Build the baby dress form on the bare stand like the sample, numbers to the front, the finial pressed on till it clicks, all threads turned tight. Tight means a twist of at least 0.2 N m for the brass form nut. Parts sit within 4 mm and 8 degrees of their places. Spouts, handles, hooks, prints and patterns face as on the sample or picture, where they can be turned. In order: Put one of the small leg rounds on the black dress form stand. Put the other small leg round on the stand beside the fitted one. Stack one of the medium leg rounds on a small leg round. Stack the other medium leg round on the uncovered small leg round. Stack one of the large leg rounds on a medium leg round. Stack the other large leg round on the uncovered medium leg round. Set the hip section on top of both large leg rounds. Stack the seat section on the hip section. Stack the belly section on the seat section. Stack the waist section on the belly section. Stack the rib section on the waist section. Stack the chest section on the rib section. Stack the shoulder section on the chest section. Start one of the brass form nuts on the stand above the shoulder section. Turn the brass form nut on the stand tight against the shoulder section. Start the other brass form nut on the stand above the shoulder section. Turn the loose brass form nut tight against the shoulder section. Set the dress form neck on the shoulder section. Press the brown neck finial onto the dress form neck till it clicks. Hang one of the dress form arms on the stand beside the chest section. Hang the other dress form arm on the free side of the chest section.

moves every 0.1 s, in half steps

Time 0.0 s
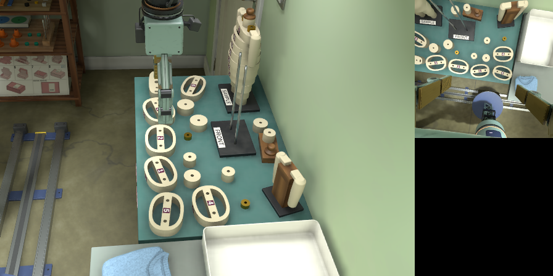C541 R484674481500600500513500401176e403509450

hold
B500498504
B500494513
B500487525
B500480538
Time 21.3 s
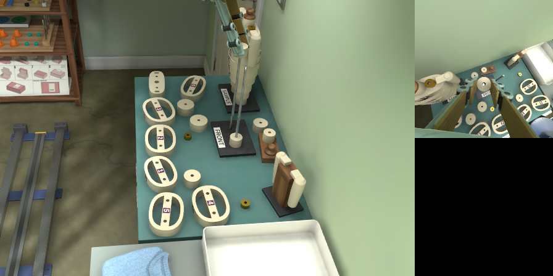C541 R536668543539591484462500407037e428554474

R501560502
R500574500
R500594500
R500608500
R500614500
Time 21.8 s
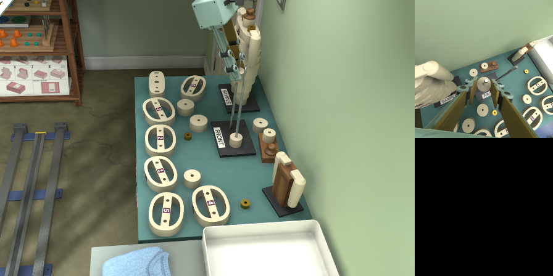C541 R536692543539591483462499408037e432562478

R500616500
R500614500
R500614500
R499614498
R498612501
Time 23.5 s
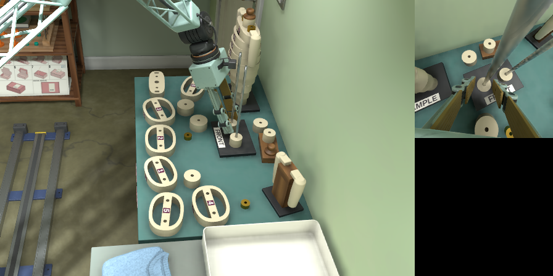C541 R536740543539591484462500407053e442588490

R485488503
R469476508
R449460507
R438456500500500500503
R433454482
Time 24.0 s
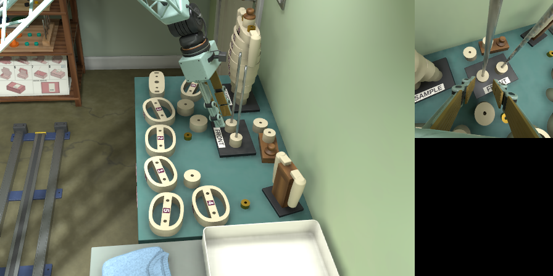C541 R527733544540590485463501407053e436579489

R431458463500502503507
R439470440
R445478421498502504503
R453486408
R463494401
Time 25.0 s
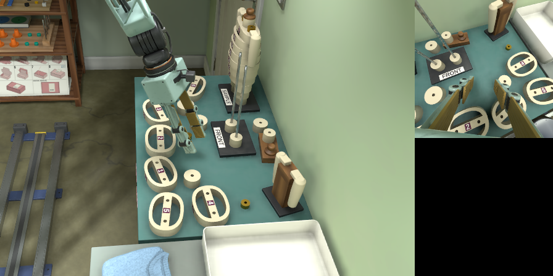C541 R505727502540590486463502407063e428550469

R496518412
R496516426
R499516441
R501514464
R502510482
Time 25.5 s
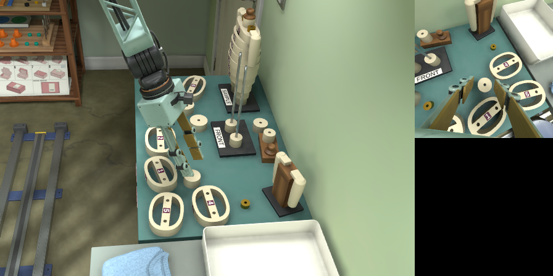C541 R504731485540591485462501407063e433549463

R501504494
hold
hold
R500500500
hold
hold
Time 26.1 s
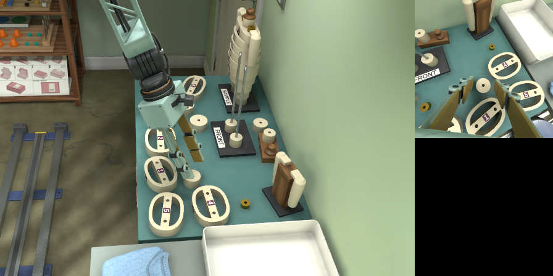C541 R504732484539591484462500407063e433549463

hold
R500522500
R500542500
R501550502
R500542500
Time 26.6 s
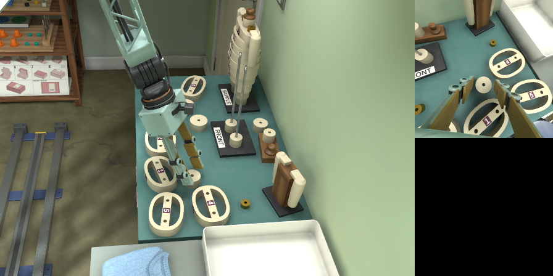C541 R504740484539591484462500408063e436554466

R500528500
R500520500
R500508500
R500504500
hold
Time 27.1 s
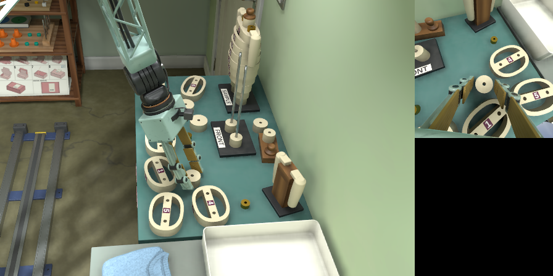C541 R504744484539591484462500408063e438558468

R500498500500500500472
hold
R500500500
hold
hold
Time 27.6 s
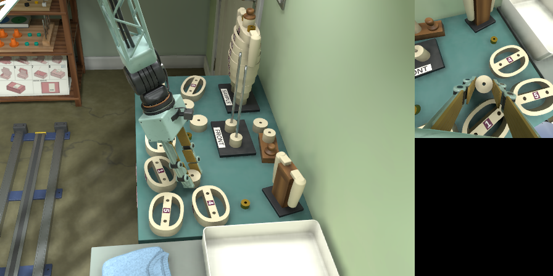C541 R504743484539591484462500408048e438558467

hold
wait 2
R500480500
R501456502500498500500
R505428506500492500500
R510418510500484500500
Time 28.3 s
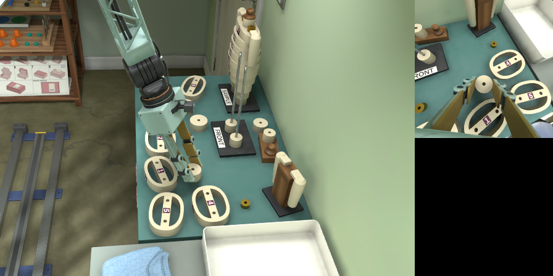C541 R505735485540590485465500406047e435551464

R512420513498474501500
R514428517500466500500
R516434518500462500500
R516434518501462502500
R521436522501462502500
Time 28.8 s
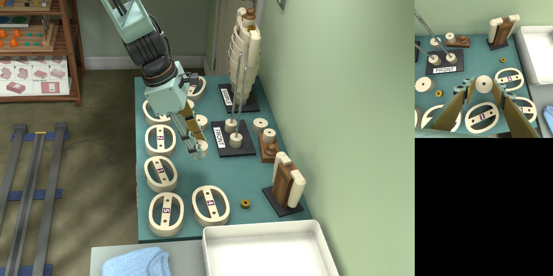C541 R509716489542590497494500400047e427538452

R522440524500462500500
R521444522500464500500
R520448520502468499500
R520456520503472500500
R517460520500474500500
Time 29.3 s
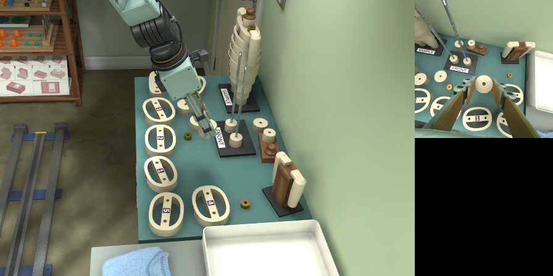C541 R514702495541591510524500403047e424530443

R516464518500476500500
R514468517502476499500
R514468517502478499500
R514468517500478500500
R516470518500478500500
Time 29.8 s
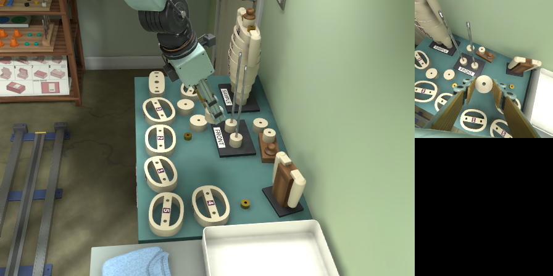C541 R518693499538591518543499410047e423527438

R517470517501478502500
R518468519501476502500
R519464523502472499500
R519460526502470499500
R524456530502468499500
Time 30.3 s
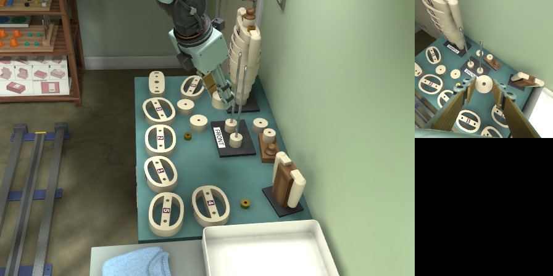C541 R523684505533591526563499422047e423526435

R528452532503464500500
R530450535503462500500
R531448537503460500500
R533450538502460499500
R536452540502462499500
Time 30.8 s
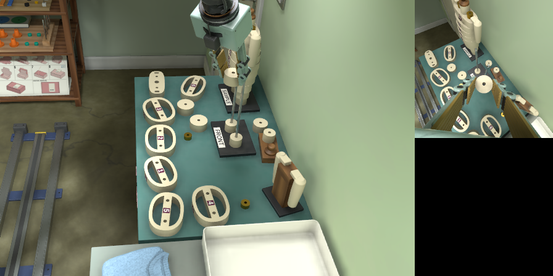C541 R530670514522591535585499448047e428528432

R540448545503470500500
R540450545503480500500
R531464537502490499500
R522482526
R511496512
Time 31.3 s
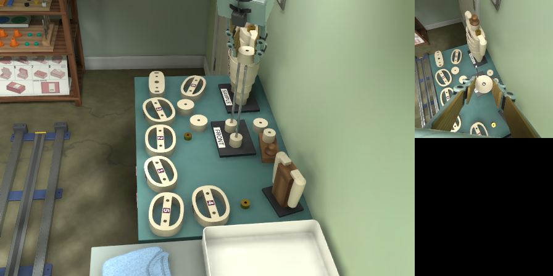C541 R539660524515591538593500462047e434534435

R505506504
R500508500
R499508498
hold
R500502500
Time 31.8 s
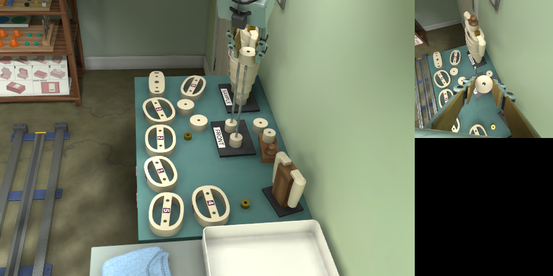C541 R540661524516591539593500462047e435534436

hold
hold
hold
R500508500
R500516500
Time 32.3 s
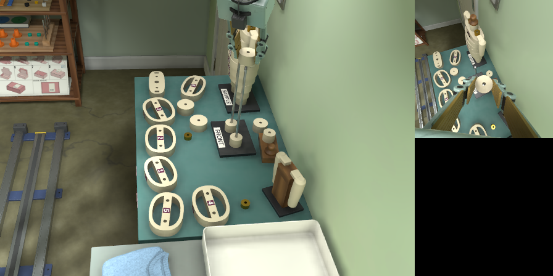C541 R540662524516591539593500462047e435534436

R500520500
R500514500
R500508500
R500508500
R500508500
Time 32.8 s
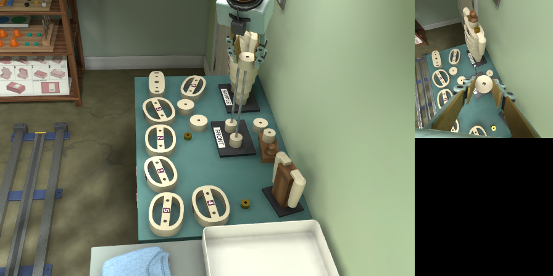C541 R540666524516591539593500462047e436535436

R500508500
hold
hold
hold
R500514500
R500532500
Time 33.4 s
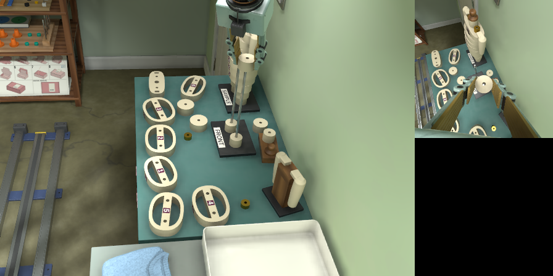C541 R540667524516591539593500462047e437536437

R500554500
R500568500
R500584500502500499500
R500596500
R502604499
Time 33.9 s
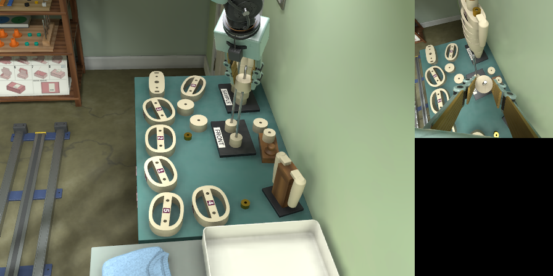C541 R539686524516591539593500462047e443543440

R502604499
R500602500
R500602500
R500604500
R499600498
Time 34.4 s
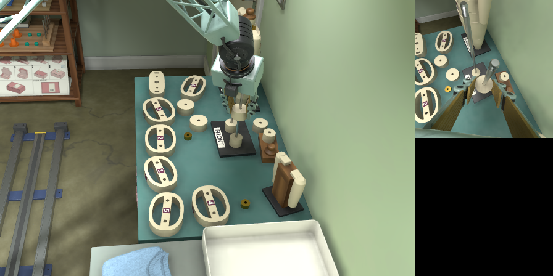C541 R540714524516591539593500462047e453556446

R499586498
R500570500
R500552500
R500536500
R500520500
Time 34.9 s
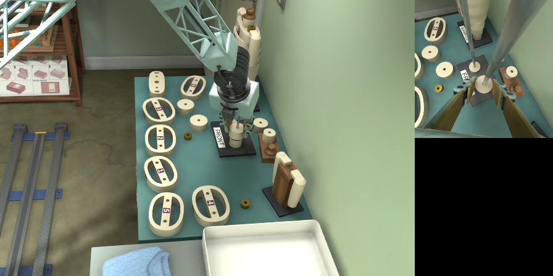C541 R540731524516591539593500462047e459566450

R500510500500500500516
R500504500
hold
hold
hold
hold
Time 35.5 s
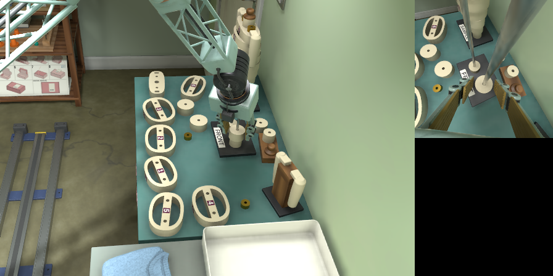C541 R540733524516591539593500462063e460567450

R496488488
R492472476
R496446464
R502426459498498501500
R511408460498494501500
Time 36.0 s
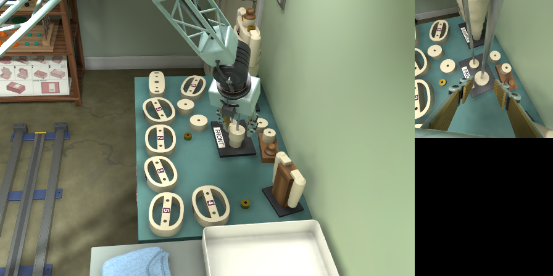C541 R539720516516590540593499463063e456559445

R517398466500492503497
R528394475500492503500
R536394481498492501500
R543394494498490501500
R548400502498490501500
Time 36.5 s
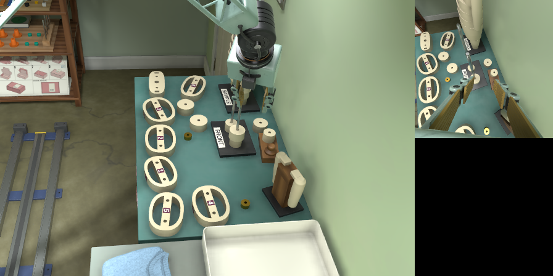C541 R548692512513591540595500470060e451548435

R552422514500492500500
R550444528500494500500
R545478542500494500500
R541510550502494499500
R533544560503494498500
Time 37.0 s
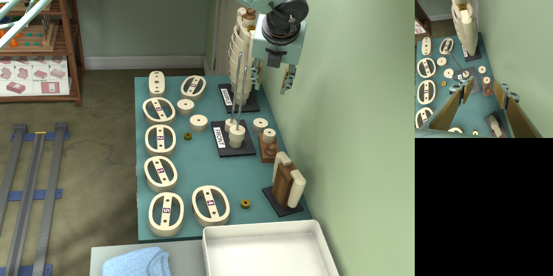C541 R559684520509591540597500476060e456554437

R526570567503494498500
R519590570503492498500
R512598565503492498500
R506602560503492498500
R502604558503492498500
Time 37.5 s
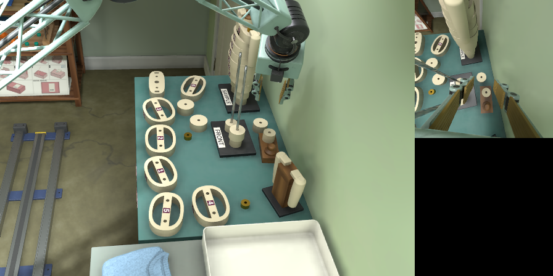C541 R563707536506591541599501484060e466575449

R500598552503494498500
R498590546503496498500
R497578537
R495566531503498498500
R498548524
